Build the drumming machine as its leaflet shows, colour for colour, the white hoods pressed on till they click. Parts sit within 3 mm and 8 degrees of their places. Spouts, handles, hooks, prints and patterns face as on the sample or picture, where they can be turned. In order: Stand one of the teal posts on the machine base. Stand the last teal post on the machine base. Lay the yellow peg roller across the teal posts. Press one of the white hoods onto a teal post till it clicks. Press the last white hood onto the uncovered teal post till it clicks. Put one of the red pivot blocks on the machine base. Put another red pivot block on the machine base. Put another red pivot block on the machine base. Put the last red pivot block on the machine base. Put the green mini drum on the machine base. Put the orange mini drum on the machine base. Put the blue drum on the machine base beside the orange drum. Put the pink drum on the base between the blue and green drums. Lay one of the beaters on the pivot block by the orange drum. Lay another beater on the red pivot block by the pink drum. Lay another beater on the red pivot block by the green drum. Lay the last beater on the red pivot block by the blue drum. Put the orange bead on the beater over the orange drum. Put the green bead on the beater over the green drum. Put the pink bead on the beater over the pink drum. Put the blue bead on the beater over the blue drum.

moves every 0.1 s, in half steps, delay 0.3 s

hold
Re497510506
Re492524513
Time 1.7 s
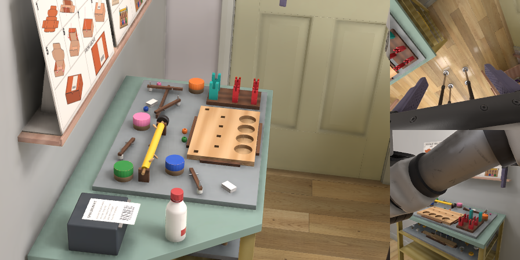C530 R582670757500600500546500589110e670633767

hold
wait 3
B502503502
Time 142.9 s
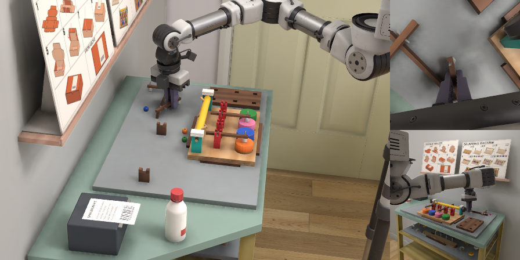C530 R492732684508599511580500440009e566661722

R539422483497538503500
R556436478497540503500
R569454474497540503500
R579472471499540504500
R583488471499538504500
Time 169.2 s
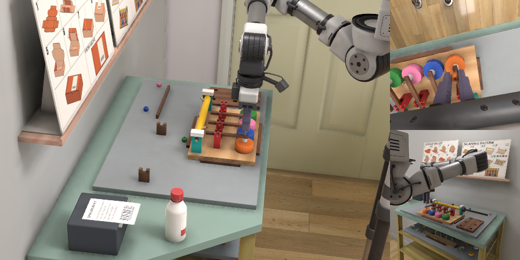C530 R543714624500600500486500401015e561644712

R500512500
R502512501
R501512503
R499512502
R500510500
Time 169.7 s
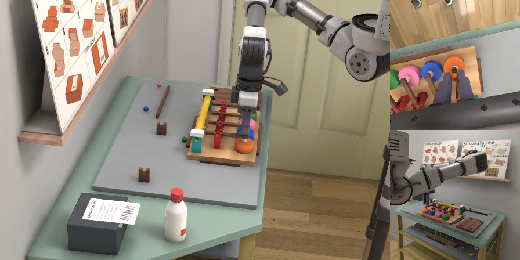C530 R543717623500600500486500401015e560645711

hold
hold
hold
R500502500501500498515
R500500500
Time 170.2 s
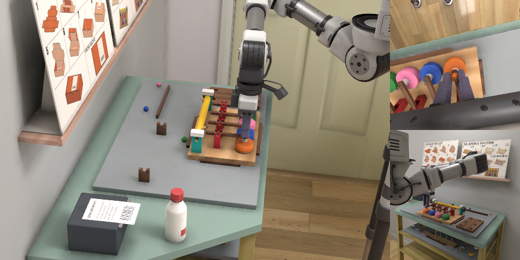C530 R543720624500600501486501401015e560646712

hold
hold
hold
hold
hold
hold
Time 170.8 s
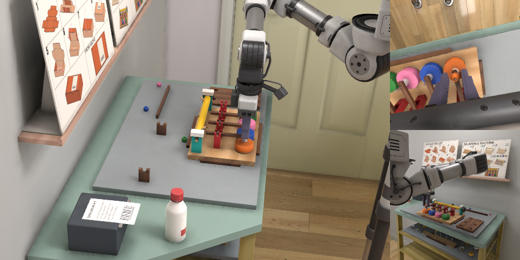C530 R543720624501600501486501401030e560646711

R500496500
R500478500
R496458501
R481450506
R462458513500500500495
R431480524
R406504530e492526506
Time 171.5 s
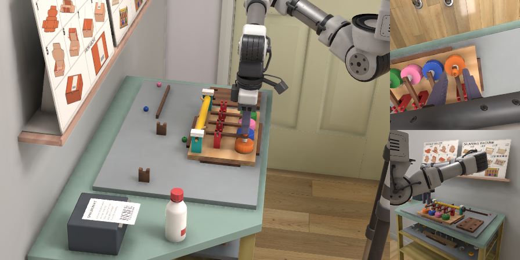C530 R542714624501600501486501401030e561645711

R391520536498500499496
R391524536
R394522535
R401526533
R420550526
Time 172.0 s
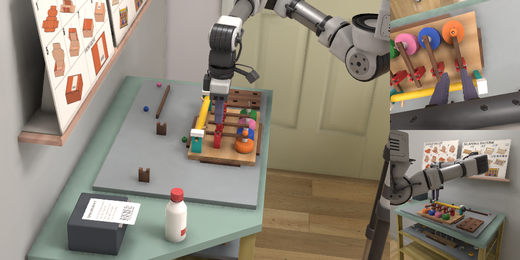C530 R522713630501600500486500401023e560647712

R446570518
R474570508
R491552501
R498526499
R500510500
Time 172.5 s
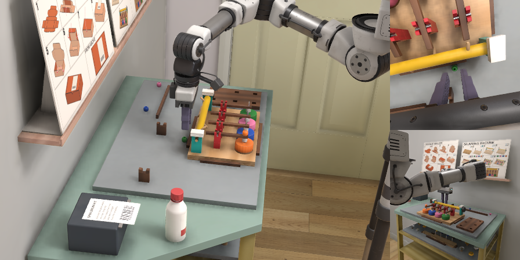C530 R502724637501600500486500401023e556655710

hold
hold
hold
R500518500500500500503
R499534502
R499534502
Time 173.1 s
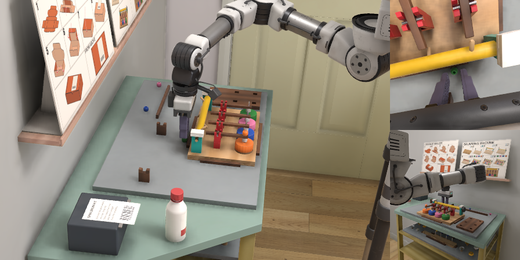C530 R502729637501600500486500401023e555658710

R500516500
R500506500
hold
hold
R500498500500500500495
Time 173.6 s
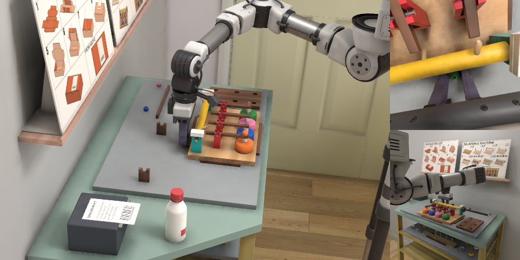C530 R502734637501600500486500401026e554661710

hold
hold
hold
R500502500500500500495
hold
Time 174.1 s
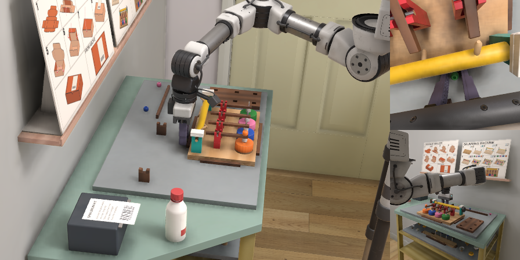C530 R502734637501600500486500401021e554661710

R500500500500500500495
hold
R500496500
R500482500500500500496
R502460501500500500496
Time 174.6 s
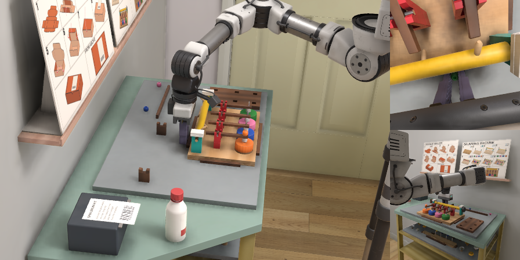C530 R502735637501600500486500401014e554661710

R507430504500500500505
R516410509
R539412523
R560428536
R579450549
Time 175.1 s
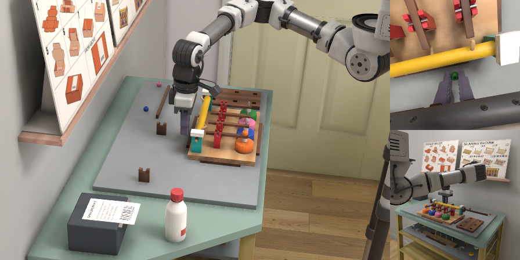C530 R503725638501600500486500401014e555657710

R586468553e570482561
R591482555501498498500e576492563
R593492558
R593498558
R593502558
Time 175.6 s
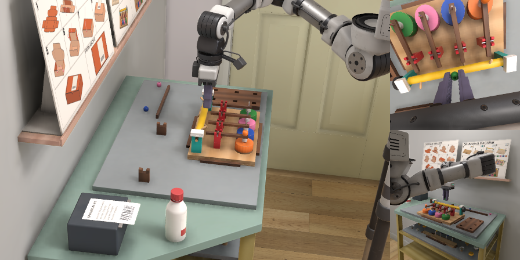C530 R519710648500600500486500401014e569648721

R589508555
R580516550
R556522535502500501500
R530524518
R511518506
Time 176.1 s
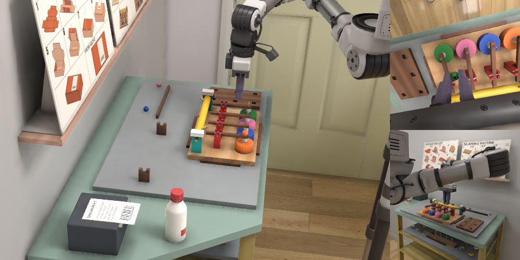C530 R542710662501600500487500401014e591647736

hold
hold
hold
R498502499
R497506501497500501500
